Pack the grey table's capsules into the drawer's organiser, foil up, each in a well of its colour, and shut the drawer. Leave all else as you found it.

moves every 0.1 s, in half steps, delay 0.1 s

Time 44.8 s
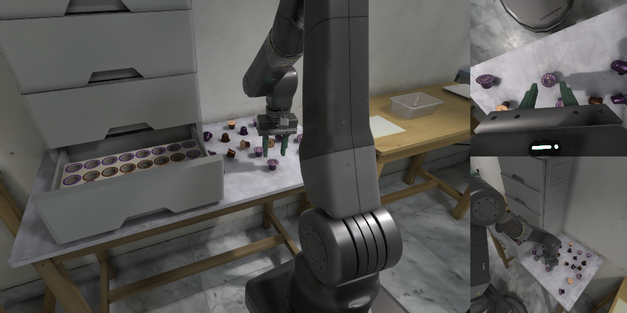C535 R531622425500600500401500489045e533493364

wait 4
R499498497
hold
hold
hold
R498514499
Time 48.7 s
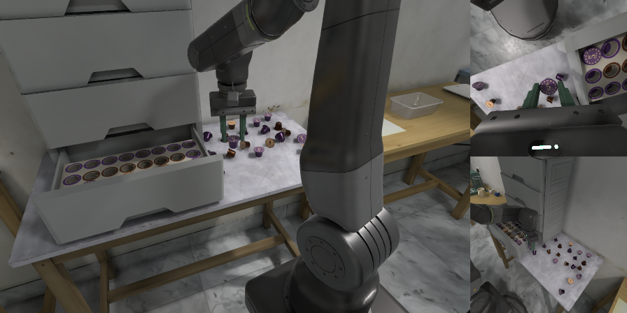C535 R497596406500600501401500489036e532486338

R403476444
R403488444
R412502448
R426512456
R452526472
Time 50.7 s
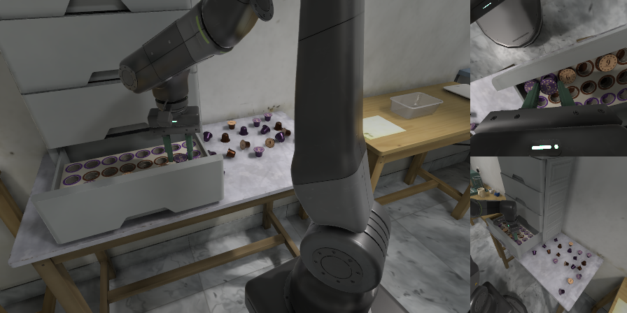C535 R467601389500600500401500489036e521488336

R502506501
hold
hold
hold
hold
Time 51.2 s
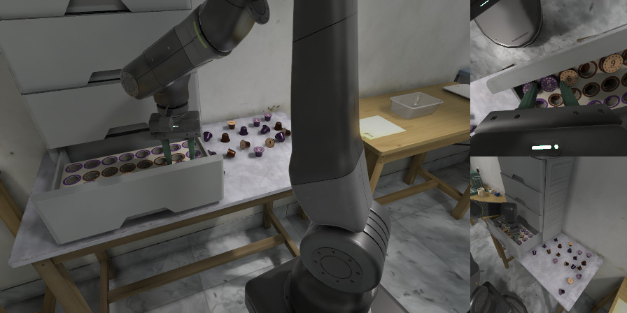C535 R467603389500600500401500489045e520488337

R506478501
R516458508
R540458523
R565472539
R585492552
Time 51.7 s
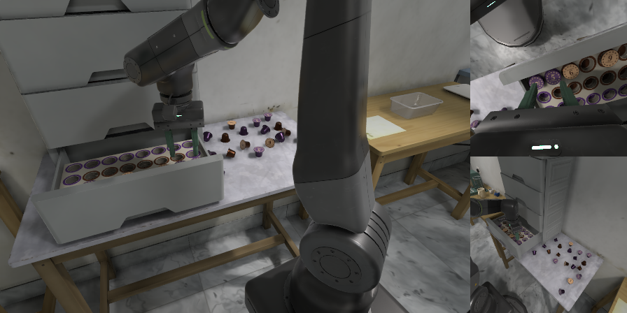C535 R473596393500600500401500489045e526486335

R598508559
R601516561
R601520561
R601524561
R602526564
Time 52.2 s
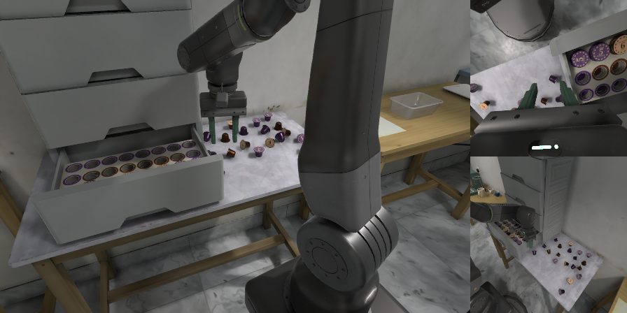C535 R499599409499600500401499489045e531487341

R600526563
R601528561
R599530560
R599530562
R599530562
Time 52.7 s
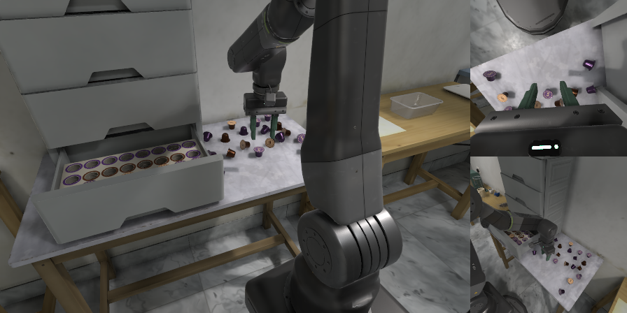C535 R524605424499600500401499489045e534489352

R599532562
R599534562
R598534559
R587532553
R573532546
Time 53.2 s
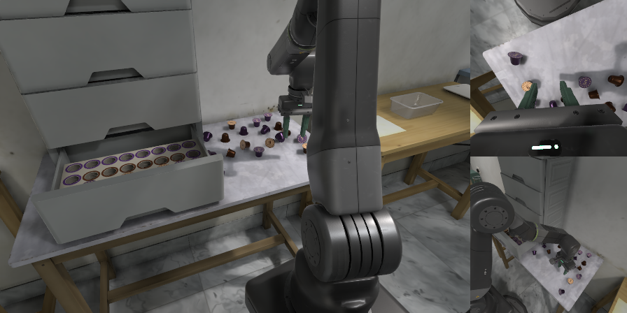C535 R550614441499600500401499489045e541496370

R551534532
R531532519
R514518508
hold
R499500497
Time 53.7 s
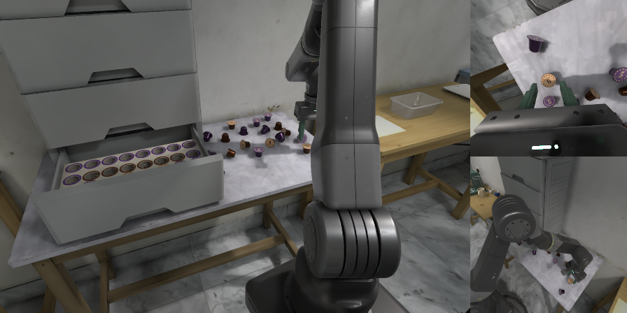C535 R563622449500600500401500489045e546502381

hold
hold
hold
R497496496
hold
hold
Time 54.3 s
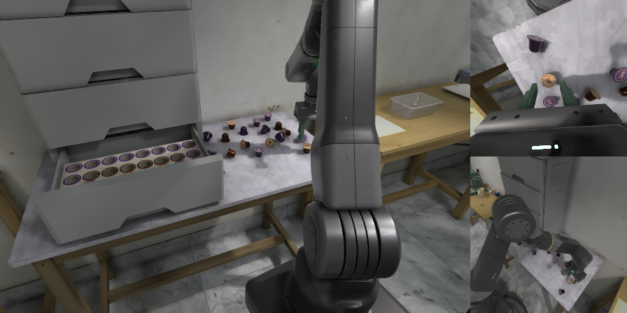C535 R563622448500600500401500489045e546502381

hold
R499514497
R499528497
R500530500
R501524498
R499516497
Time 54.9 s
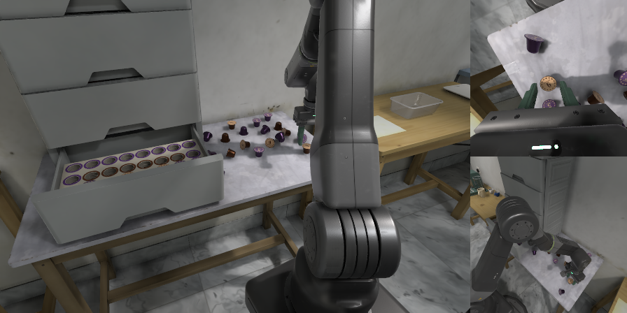C535 R563627449500600500401500489045e546504384

R499510497
hold
hold
R499498497500500500489
hold
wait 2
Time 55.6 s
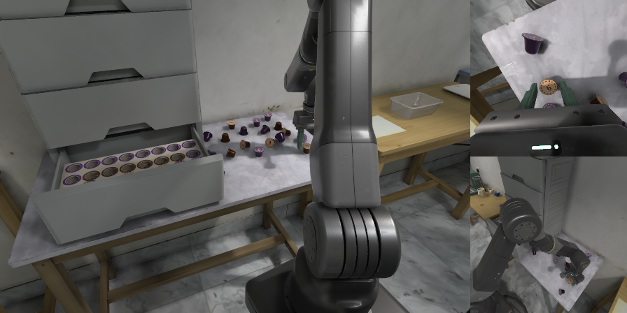C535 R563630448500600500401500489045e546505386

hold
hold
hold
hold
R496474495
R487448491
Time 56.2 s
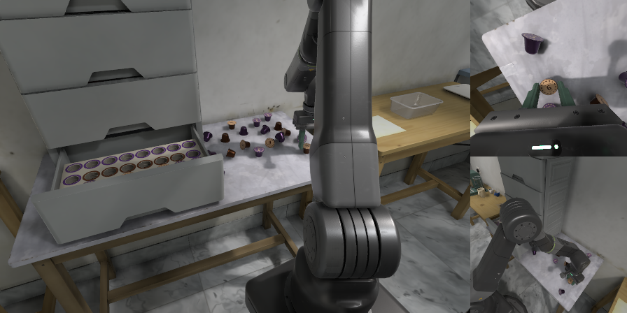C535 R563630448500600500401500489037e546505386

R467432480
R445428466
R423426452
R408432444
R399440439
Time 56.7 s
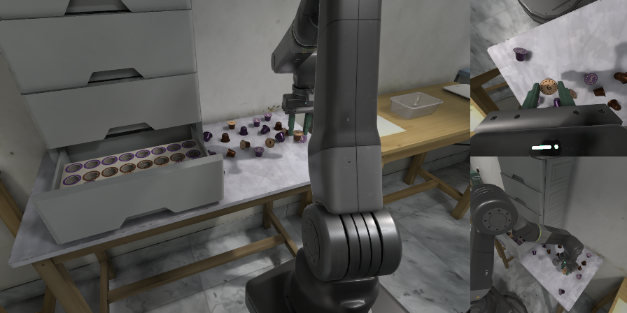C535 R546609439500600500401500489037e540494366

R395446437
R394454434
R393460434
R390466434
R387472435
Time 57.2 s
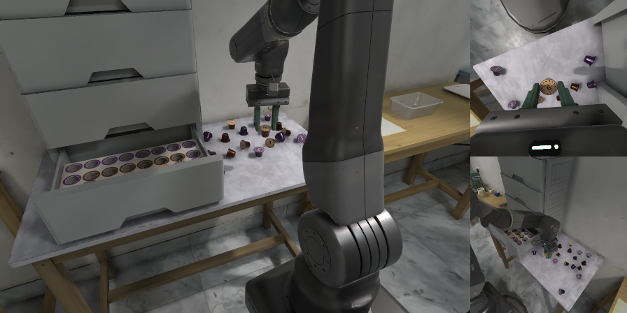C535 R517597421501600500401501489037e534487346

R387478435
R387482435
R386486432
R384490433
R385492434
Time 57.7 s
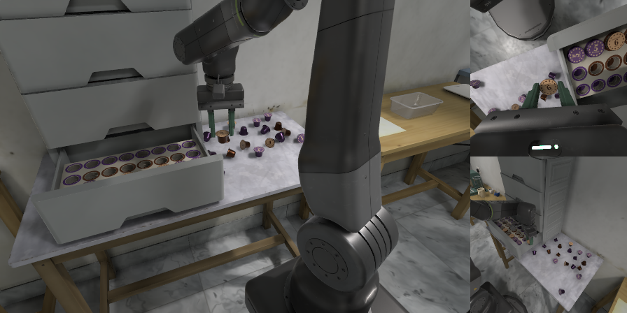C535 R489593405501600500401501489037e531486338

R385496434
R383498435
R385500436
R397506443
R413512451
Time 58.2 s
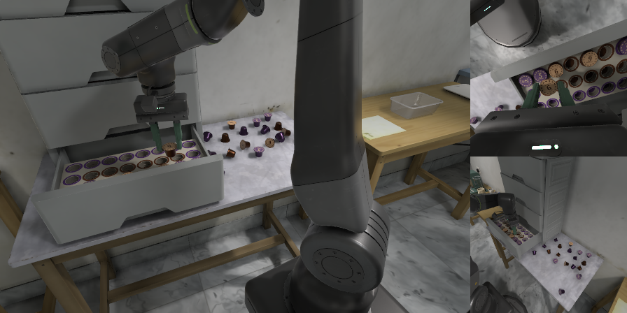C535 R459592388501600500401501489037e521488335

R437522464
R464530478
R484522492
hold
hold
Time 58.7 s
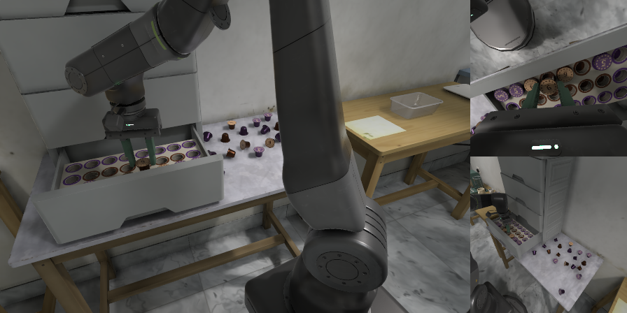C535 R446598381500600500401500489037e511490336

hold
hold
hold
R504500502
hold
hold
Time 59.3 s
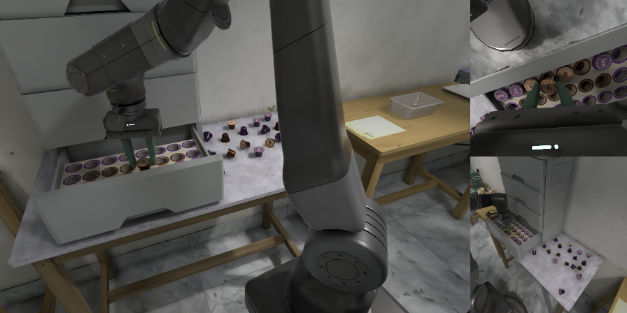C535 R447598381500600500401500489037e511490336

R503498499
hold
R503500499
R504512497
R504524497
R504522497500502500500
R504514497500502500508
R501506498500500500500
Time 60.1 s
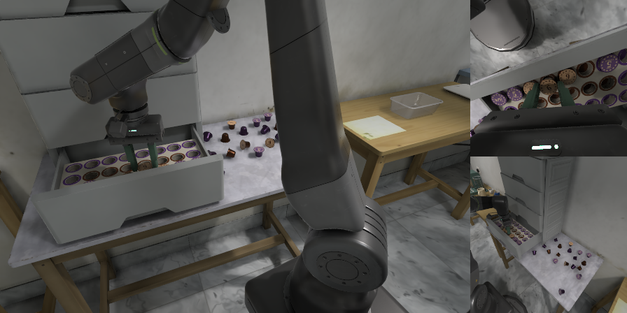C535 R447601381500600500401500489037e510491336

hold
R502500501
hold
hold
hold
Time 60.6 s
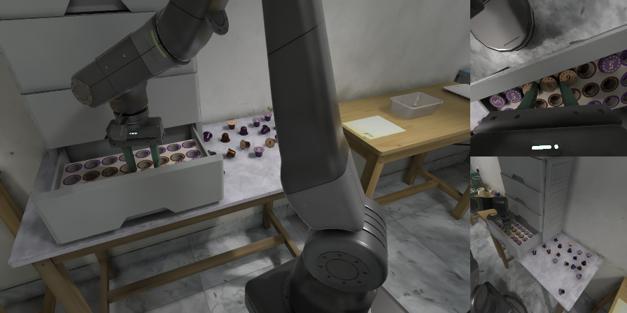C535 R447603381500600500401500489045e509491337

hold
R508474502503496499500
R519452510504488497500
R543452530507470495500
R568464550512454490500
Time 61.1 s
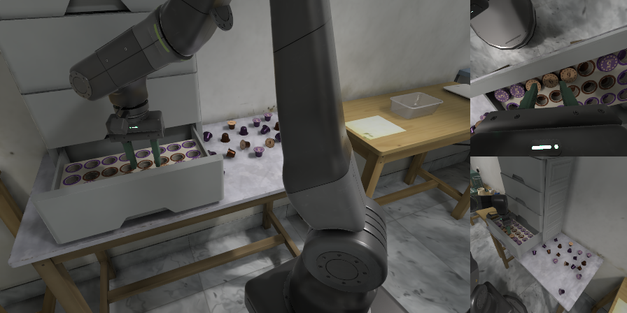C535 R449598382501600501401501485045e512490335

R590478564516440486500
R601490574518430483500
R605498579517426477500
R604504581515424472500
R603510580514426469500
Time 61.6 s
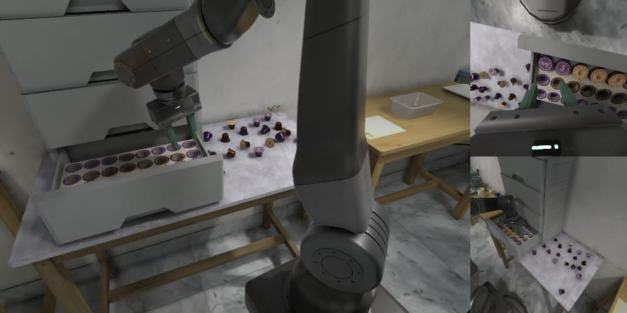C535 R472592399509598518426519435045e524487335

R600516581513428466500
R595520580513428464500
R591526580510430460500
R586532580507432458500
R583536583506432455500
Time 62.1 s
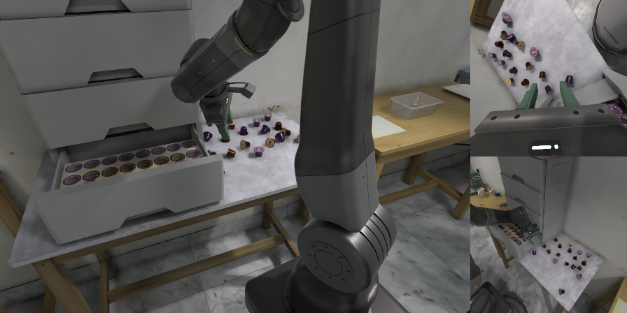C535 R498597421520590538492541409045e527487340

R580540584502434454500
R577546582499436452500
R574550583498438449500
R570550581498440449500
R562550571495448454500
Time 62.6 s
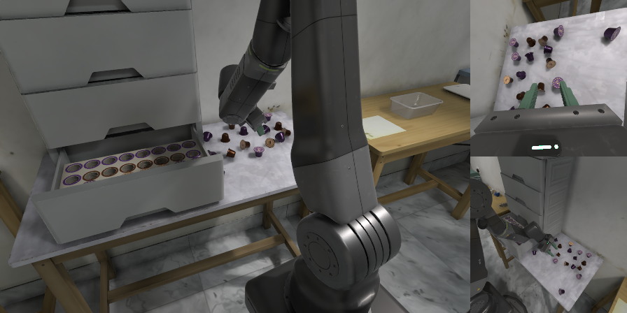C535 R520608444530579554561528426045e525493359

R551548557496458461500
R535544541496470473500
R521538525498482483500
R509522509500492491500
hold
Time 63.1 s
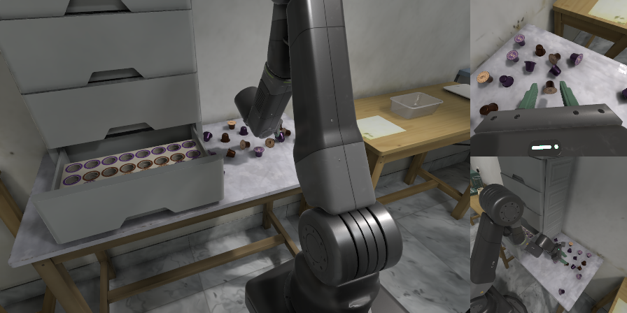C535 R532621458533571562588501452045e528502378

hold
hold
hold
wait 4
R499518497
R499536497500502500500
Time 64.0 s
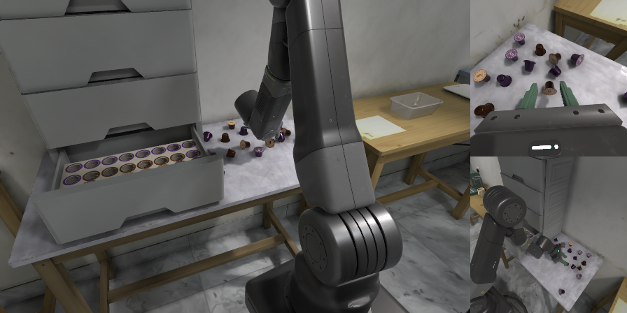C535 R532622458534571562588500452045e529502379

R498540499
R498532499
R499522497
R501512498
R501504498
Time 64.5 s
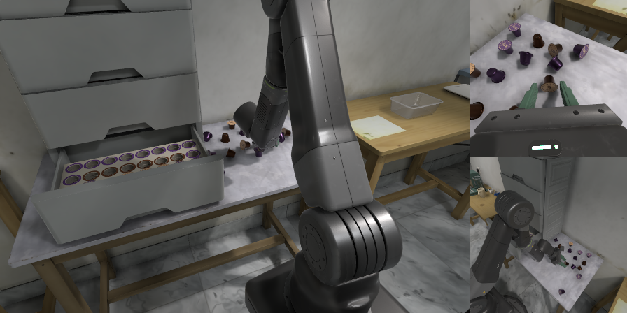C535 R532631458534571562588500452045e527508387

hold
hold
R501500498502500501490
hold
R501500498500500500500
